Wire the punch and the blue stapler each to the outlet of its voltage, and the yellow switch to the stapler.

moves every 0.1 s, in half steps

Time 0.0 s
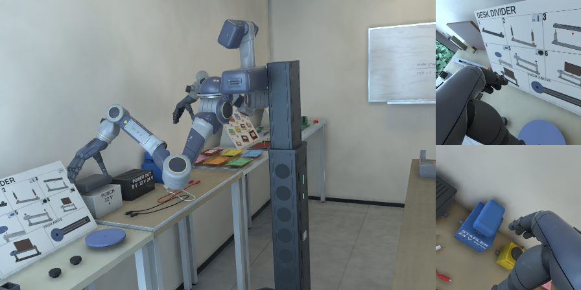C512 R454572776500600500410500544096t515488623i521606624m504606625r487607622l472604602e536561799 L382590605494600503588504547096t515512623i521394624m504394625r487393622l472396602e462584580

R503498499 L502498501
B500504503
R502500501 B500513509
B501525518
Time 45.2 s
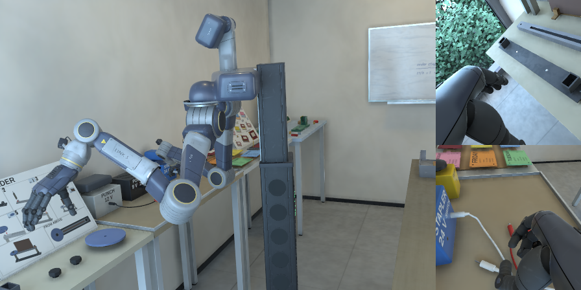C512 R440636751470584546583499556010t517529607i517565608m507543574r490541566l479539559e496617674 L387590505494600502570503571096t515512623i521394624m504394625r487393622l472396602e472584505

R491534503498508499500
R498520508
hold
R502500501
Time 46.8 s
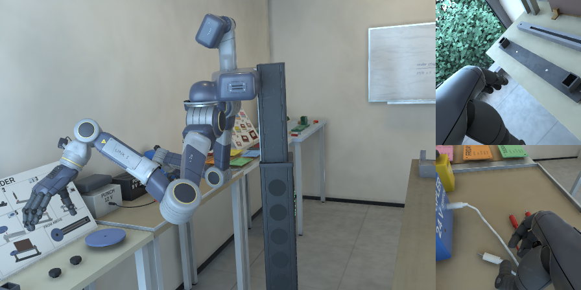C512 R438642753472584547585499552010t517529607i517565608m507543574r490541566l479539559e494616675 L388590505494600502570503571096t515512623i521394624m504394625r487393622l472396602e472584505

R490538524
R494532519
R497522510
R501514504e501500509
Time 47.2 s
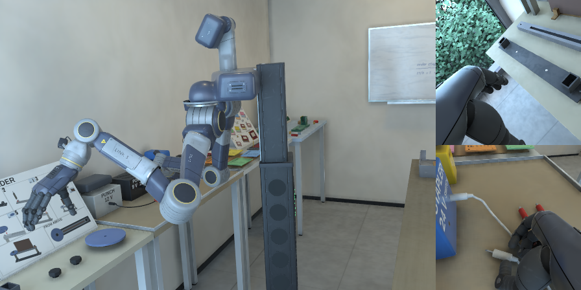C512 R436650757472584547586500551010t517529607i517565608m507543574r490541566l479539559e491616676 L387590506494600501570503571096t515512623i521394624m504394625r487393622l472396602e472584505

R501510503
hold
hold
L501498503
hold
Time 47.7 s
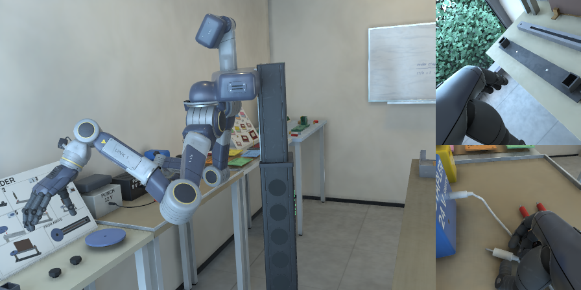C512 R436651758472584547586500551010t517529607i517565608m507543574r490540566l479539559e492616678 L388590505494600502570503571096t515512623i521394624m504394625r487393622l472396602e472584505

Rt500503500i501495500
Rt500504500
Ri501495500
Rt500503500i500495500
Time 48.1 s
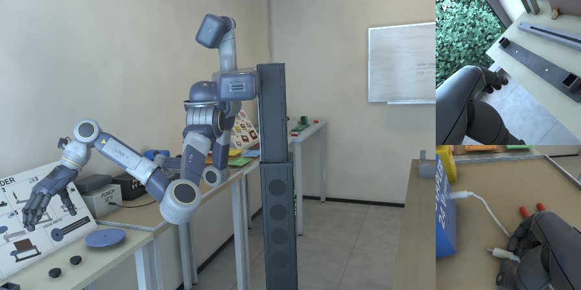C512 R436651757472584547586500551004t518533607i518560608m507543574r490540566l479539559e492616678 L388590505494600502570503571096t515512623i521394624m504394625r487393622l472396602e472585505

Ri500495500
Rt500502500i500495500
Rt500499499i500498499
Rt500502498i501496498m500500499r500500499l500501499
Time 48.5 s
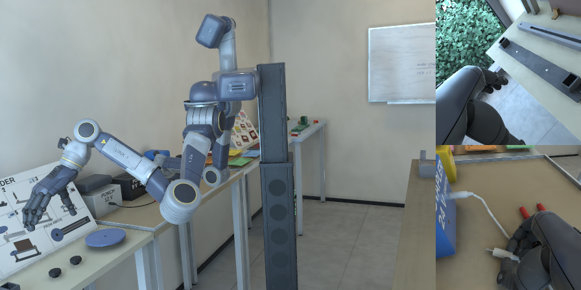C512 R436651758472584547586500551001t517534607i518557609m507543574r490540566l479539559e492616678 L388590505494600502570503571096t515512623i521394624m504394625r487393622l472396602e472584505

Rt500505496i501493496m500500497r500500497l501500497
hold
R500504500t501506498m500500497r500500497l501501497
R500494500i501494497m500500497r500500497l501500497
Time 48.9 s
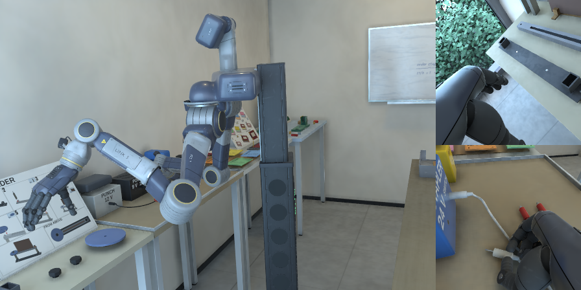C512 R436651758472584547586500551000t518534606i519556608m507543570r490540563l479540556e492616678 L388590505494600502570503571096t515512623i521394624m504394625r487393622l472396602e472584505

R500482500m500500497l500500498
R504460508500496500500t500505498m500500497r500500497l500500498
R509440518500490500500t500503498i501496498m500500497r500500497l500501498
R520430536500486500500t500503499m500501498r500501498l500501499
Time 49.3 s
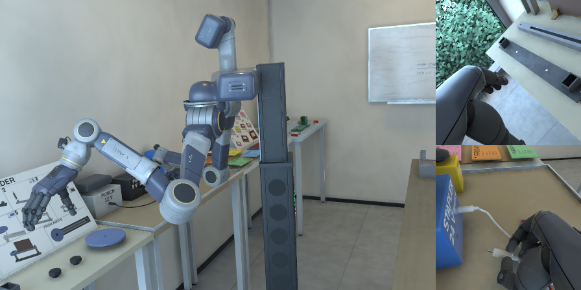C512 R436641760470584545583500556000t517534606i519556608m507543566r490540559l479540553e492616678 L387590505494600501570503571096t515512623i521394624m504394625r487393622l472396602e472584505

R530430553500482500500
R535448569500480500500m500501501r499501501l500500501
R540472579500480500500
R545490585498482499500
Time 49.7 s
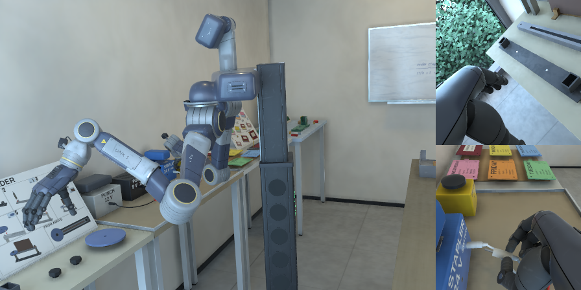C512 R444632775464584540574500567001t517534607i519556608m507544567r490541560l479540554e492616681 L388590505494600502570503571096t515512623i521394624m504394625r487393622l472396602e472584505

R546496588498482499500t500504498
R546500590501482498500i501495498m500500499r500501499
R547500590501482498500t501505498m500500498r500501498l500501499
R547500590500480500500t501506497i501494497m500500497l500501498
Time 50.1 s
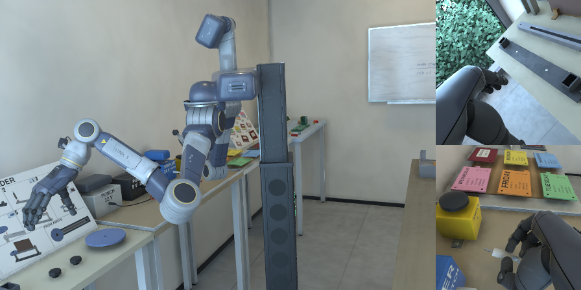C512 R452631792461585534566500575001t517534607i519555609m507545566r490542559l478540554e490614688 L388590506494600502570503571096t515512623i521394624m504394625r487393622l472396602e472584505

R546502590500480500500r500501498
R544516589500480500500m500500498r500501498l500501498
R539530583500482500500
R523538562500484500500
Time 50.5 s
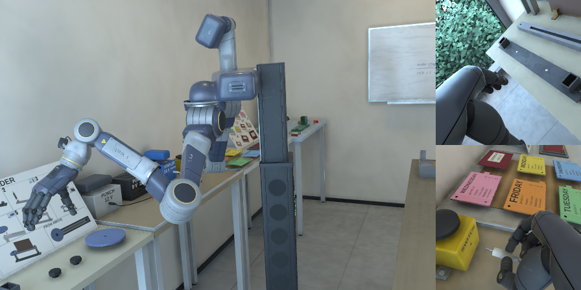C512 R462636813456585527552500585001t518534606i519555609m507545563r490543556l478542551e489609700 L388590506494600502570503571096t515512623i521394624m504394625r487393622l472396602e472585505

R505540539500488500500
R492530519500494500500
R491518508500498500500
hold
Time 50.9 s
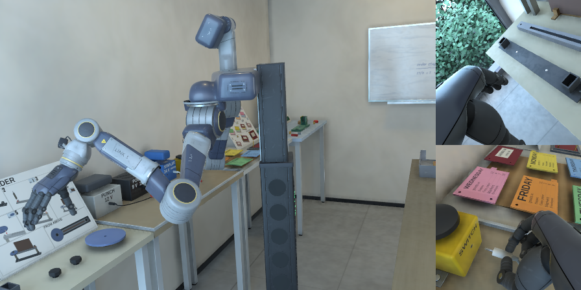C512 R460642817455586525548500587001t518534606i519555609m507545563r490543556l478542551e489607705 L387590506494600501570503571096t515512623i521394624m504394625r487393622l472396602e472584505

hold
hold
R500500500
hold
R500500500500498500500t500507497i501493496
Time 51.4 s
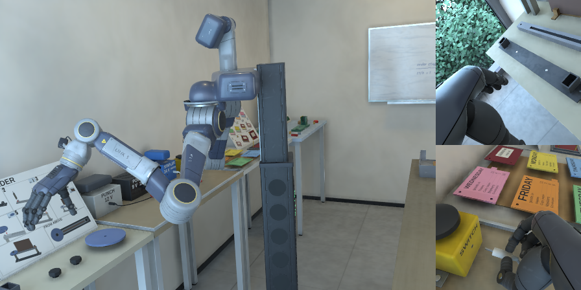C512 R460642817455586525549500587001t518534606i519555609m507545563r490543556l478542551e489607705 L388590506494600501570504571096t515512623i521394624m504394625r487393622l472396602e472584505

R497500501501496498500t500510495i501491494
R495498503501494498500i502490494
R489498507500492500500t501508497i502492496e507494513
R487500508498490499500t500505498i500495497
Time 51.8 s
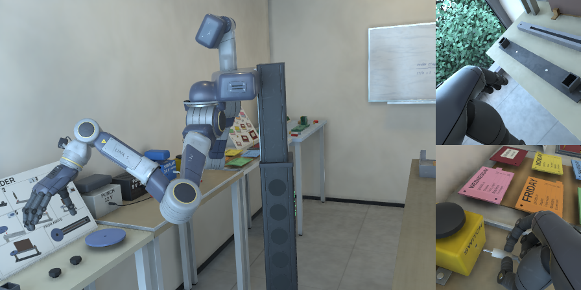C512 R458642818454586523545500589001t517534607i522555609m507545563r490543556l478542551e490606706 L388590506494600501570504571096t515512623i521394624m504394625r487393622l472396602e472584505

R487500508i498495497
R487498507500498500500
R486498506
R488498505
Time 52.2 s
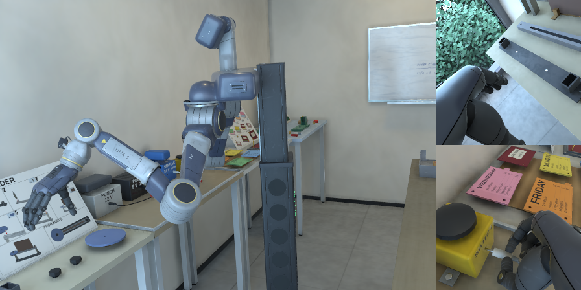C512 R455642820454586521542500591001t517534607i519555609m507545563r490543556l478542551e489604709 L388590506494600501570504571096t515512623i521394624m504394625r487393622l472396602e472584505

R491498503
R495498503t501506497i501494496
Rt502507497i501493496
Rt502508496i501492495
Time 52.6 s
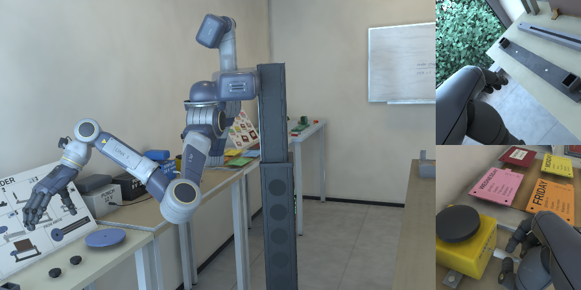C512 R454642820454586521542500591001t516534607i519555609m507545563r490543556l478542551e488603709 L388590506493600501570504571096t515512623i521394624m504394625r487393622l472396602e472584505

Rt502509496i501491495
Rt503510495i502490494
R496498501t503513493i503488492
R493498502t504520488i504482487m500500501l501500501
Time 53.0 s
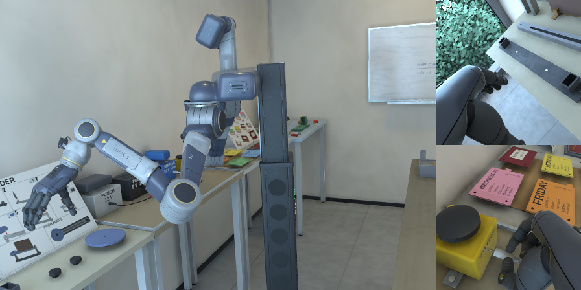C512 R454642820454586521542500591001t516534607i518555609m507545563r490543556l478542551e488603709 L388590506494600501570504571096t515512623i521394624m504394625r487393622l472396602e472584505

R489496503t504523485i505479484l501500500
R487496502m500501500
R487498502
R484496503
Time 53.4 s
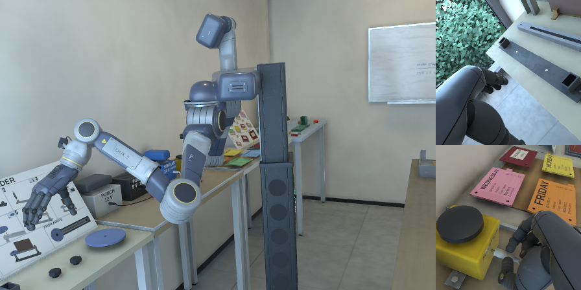C512 R453642820454586521543500590001t516534607i519556609m507545563r490543556l478542551e488603710 L388590506493600501570504571096t515512623i521394624m504394625r487393622l472396602e471584505

R482496505
R477496506
R475496505
R478496504
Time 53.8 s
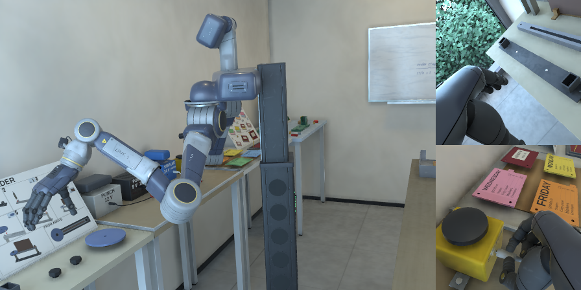C512 R451641821454586522543500590000t515535606i518556609m507545563r490543556l478542551e487602711 L388590506493600501570504571096t515512623i521394624m504394625r487393622l472396602e471584505

R481496500
R481496500
hold
Rt506522487i505478483m500500499r500500499
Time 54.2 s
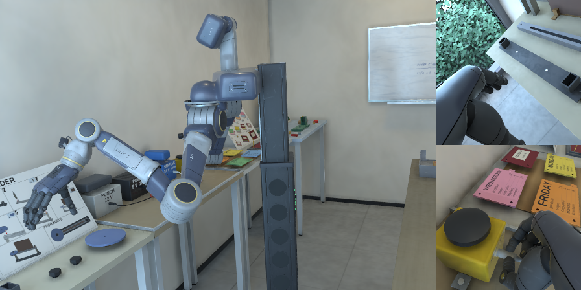C512 R451641821455586522543500590000t515535606i518556609m507545563r490543556l478542551e486602711 L388589506493600501570504571096t515512623i521394624m504394625r487393622l472396602e471584505

hold
R483496501t505517491i504482488
R487496500t501506497i501493496m500500501r500500501
R492496498t500499500i500501500m500500501
R494498498t500497500i500502500
R497498497t500495501i500503499
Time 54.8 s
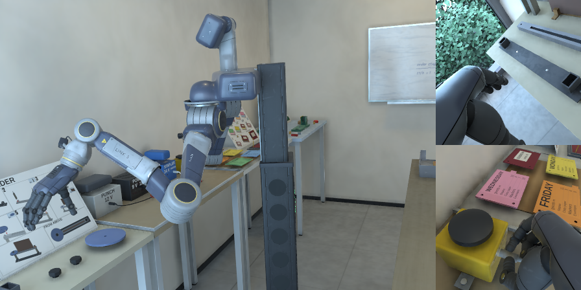C512 R450641821454586522542500591002t515535606i518559610m507545563r490543557l478542551e486602711 L388590506494600501570504571096t515512623i521394624m504394625r487393622l472396602e472584505

R504490493t500495500i500503499
R513476492t501495500i499507499m500499505r500498503l500498504
R529458486t502498500i499506498m500500506r500498504l500499503
R546444479i500503499m499500506r500497504l501498505
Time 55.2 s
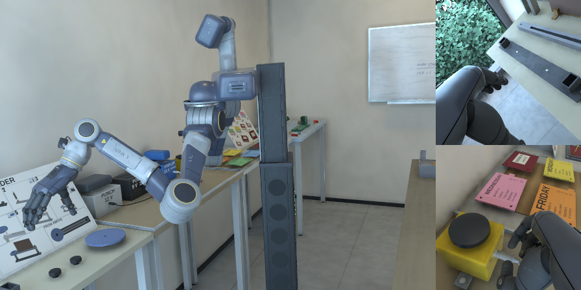C512 R453636820454586521542500591011t516529606i517565608m507545567r490541559l478540554e487603709 L388590506494600501570504571096t515512623i521394624m504394625r487393622l472396602e472584505

R559434470501500503500m499499505r500499505l500500503
R568430464502498507500t501500500i500499500m500499504r500500504l500500503
R572428464507498513500i500499500m500499504r500501503l500500502
R573426466509500519500r500500502l500500502
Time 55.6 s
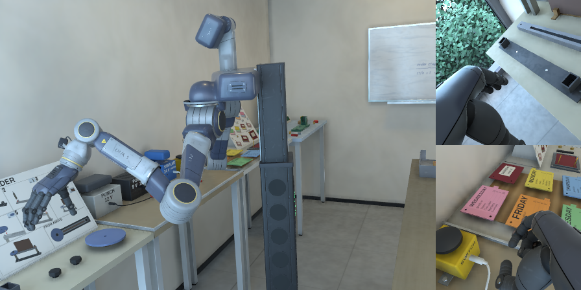C512 R467621813450583524542499591010t517529606i518565608m506544573r490540564l478540557e492608704 L388590506494600501570504571096t515512623i521394624m504394625r487393622l472396602e472584505

R571424466510500522500r500500502
R566426468510500522500l500500501
R551444476507500517500l501499501
R534466483505498512500
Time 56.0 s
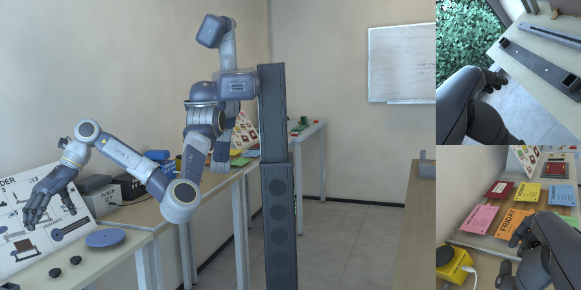C512 R480606806438573530542499591010t517529606i518565608m506543574r490540566l478540559e496610701 L388590506494600501570504571096t515512623i521394624m504394625r487393622l472396602e472584505

R517484493
R505494497
hold
R502500501
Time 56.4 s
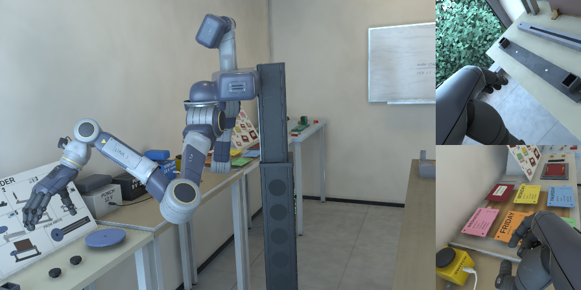C512 R482604805436571530542499591010t517529606i518565608m506543574r490540566l479539559e497610700 L387590506494600501570504571096t515512623i521394624m504394625r487393622l472396602e471584505

B500499500
B498493495
B495482486
B491469475
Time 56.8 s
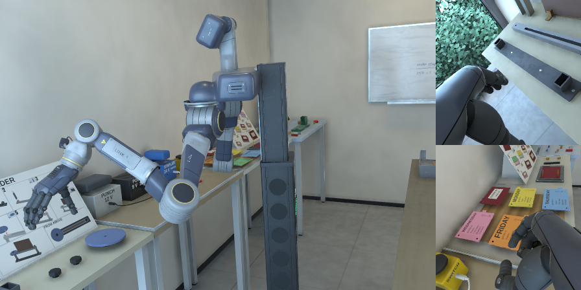C512 R488603810437571532544499590010t517529606i518565608m506543574r490540566l479539559e500610704 L386591513494600502572503569096t515512623i521394624m504394625r487393622l472396602e471584509

B487457467
B484449460
B483444456
B482441454
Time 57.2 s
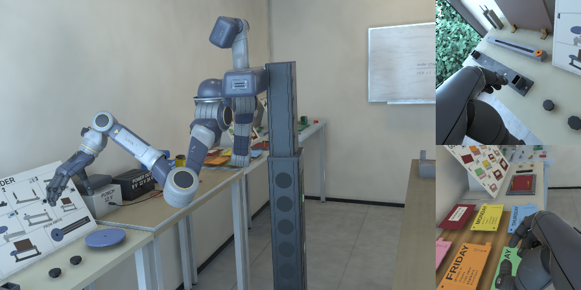C512 R525604835442571539555500583010t517529606i518565608m506543574r490540566l479539559e521610725 L386589553494600502580504559096t515512623i521394624m504394625r487393622l472396602e469584535

B482442455
B483447457
B485454462
B489462470
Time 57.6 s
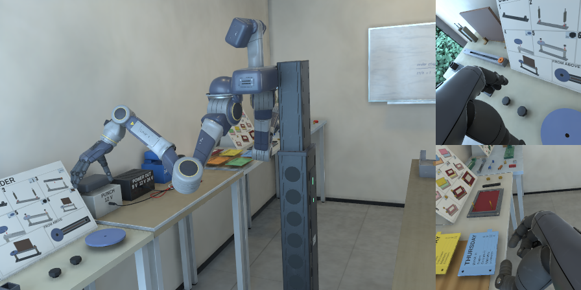C512 R560604852446571545564500577010t517529606i518565608m506543574r490540566l479539559e546610746 L391589587494600503586504550096t515512623i521394624m504394625r487393622l472396602e471584564

B493474480
B496487490
B499493494
B501487490
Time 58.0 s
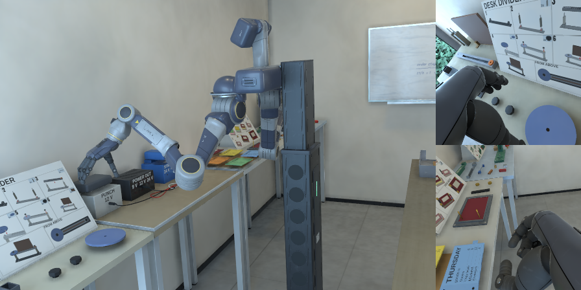C512 R573603856448571548567499574010t517529606i518565608m506543574r490540566l479539559e555610752 L392590599494600503589503546096t515512623i521394624m504394625r487393622l472396602e472584573

B501474481
B501461472
B500451465
B500443460
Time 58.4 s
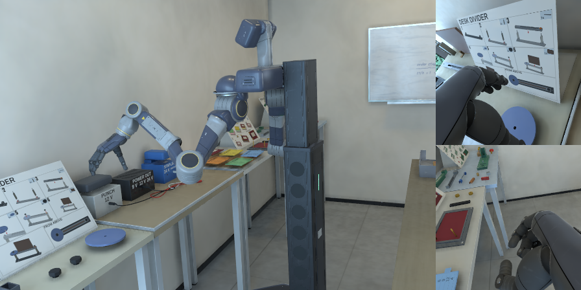C512 R599604870453571552574500567010t517529606i518565608m506543574r490540566l479539559e569610765 L395590631495600504592504538096t515512623i521394624m504394625r487393622l472396602e472584593

B500439457
B500439456
B500442457
B500447461
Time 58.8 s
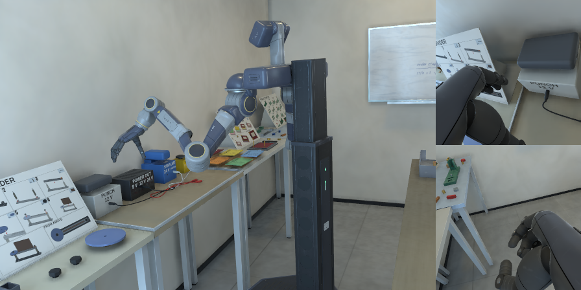C512 R638604885460571558582500557010t517529606i518565608m506543574r490540566l479539559e595610784 L405590674495600504597504526096t515512623i521394624m504394625r487393622l472396602e476584627

B500455467
B500465475
B501477483
B501490493
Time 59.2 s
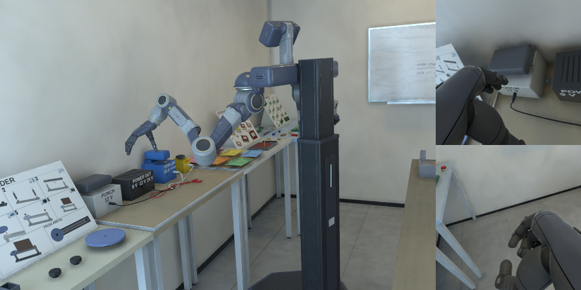C512 R659604890464571560586500552010t517529606i518565608m506543574r490540566l479539559e612610794 L412589696495600504598504519096t515512623i521394624m504394625r487393622l472396602e481584647

hold
hold
hold
hold
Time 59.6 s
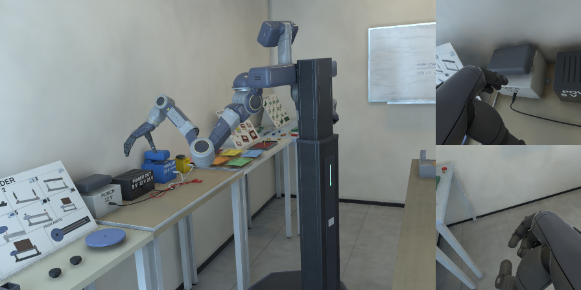C512 R658603889464571560586499552010t517529606i518565608m506543574r490540566l479539559e612610795 L411590695496600505598503519096t515512623i521394624m504394625r487393622l472396602e481585648

hold
hold
hold
hold
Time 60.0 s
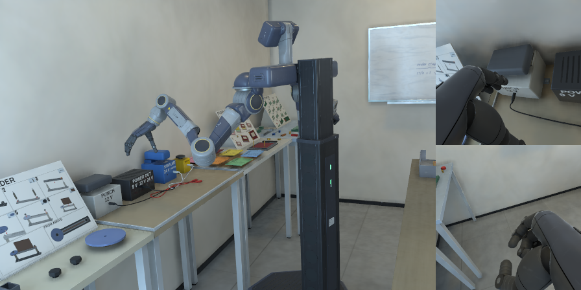C512 R659604890464571560586500552010t517529606i518565608m506543574r490540566l479539559e612610795 L412590696495600505598504519096t515512623i521394624m504394625r487393622l472396602e481584648

hold
hold
Li499500500m500505500r500501500
Li497500500m500529496r500518501l500505503
Li496500500m501553477r501547490l503533506
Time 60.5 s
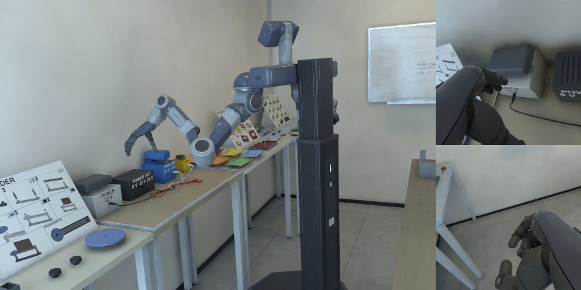C512 R659604890464571560586500552010t517529606i518565608m506543574r490540566l479539559e612610795 L412590695495600505598504519096t515512623i520394624m504403625r487398622l472397603e481584648

Li495500500m502552460r502562461l507560489
Lm502531456r502544450l507557460
Lm501511471r502518457l502529455
Ll500505470
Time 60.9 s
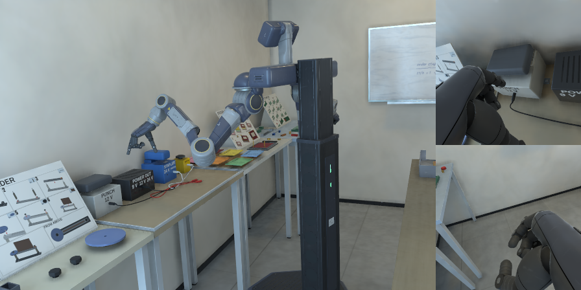C512 R659604890464571560586500552010t517529606i518565608m506543574r490540566l479539559e612610795 L412590695495600505598504519072t515512623i515395624m506456578r490459574l478462571e481584648

Ll500499489
Lr500500498l501500496
Ll501500498
hold
L503502503500502500500t500495502i500511502
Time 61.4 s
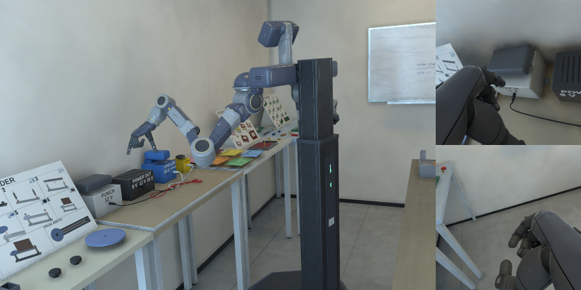C512 R659604890464571560586500552010t517529606i518565608m506543574r490540566l479539559e612610795 L412590695495600505598504519071t515512623i515395624m506457575r490460566l479461560e481584648

L512508514504508499500t500488501i500517498
L522518530507518498500i500516496
L537532549512532495500t500489499i500512488
L548544567516540495500t500490494i501512485
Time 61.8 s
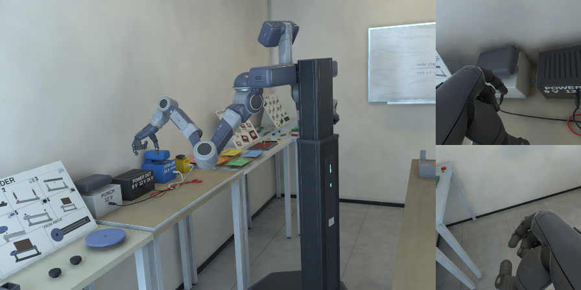C512 R658604890464571560586500552010t517529606i518565608m506543574r490540566l479539559e612610795 L415593700497600509600502509051t515501624i515413621m506457575r490460566l479461560e484589649

L551546572516542495500t500488487i501511488e537540509
L548544569516542495500t500489484i501510494
L546544567516542495500t501489488i501509499
L548544569517542493500t501488494i501505500
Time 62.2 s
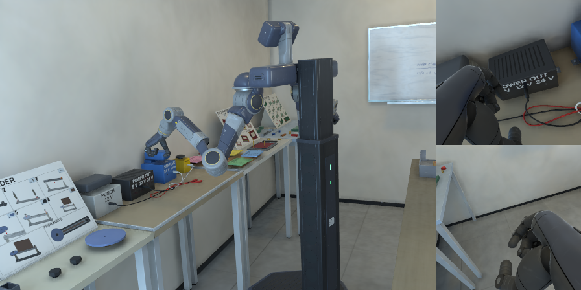C512 R659604890464571560586500552010t517529606i518565608m506543574r490540566l479539559e612610795 L427604719508597521596498474027t516485609i517429608m506457575r490460566l479461560e492598652

L548544569517542493500t501489498i500505500
L548546569516542495500t500497499i500503500e524524518
L551548572518542495500t500500499i500502500e522522517
L550548574519544493500t500501500
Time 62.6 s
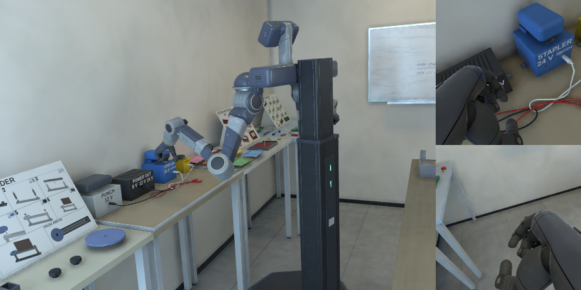C512 R659604890464571560586500552010t517529606i518565608m506543574r490540566l479539559e612610795 L438614735520594529583499444016t517477606i517433608m506457574r490460566l479461560e497603656

L548546574517544493500t501497500
L547546571516542495500t500498500
L545546571516540495500t500497499i500504498m500500499r500500499l500500499
L544548566516540495500t500499500i500501500m500499500r500500499
